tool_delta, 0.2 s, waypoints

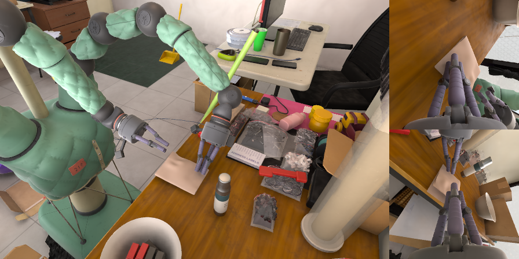R -98 516 511, 86 26 -44, 19 -96 -19, 14. L 24 557 454, -36 70 -62, -29 -72 -63, 12. Camera 582, 0 65 76, 100 0 0

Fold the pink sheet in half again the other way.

R499500522506499499500 L500500500500500500500
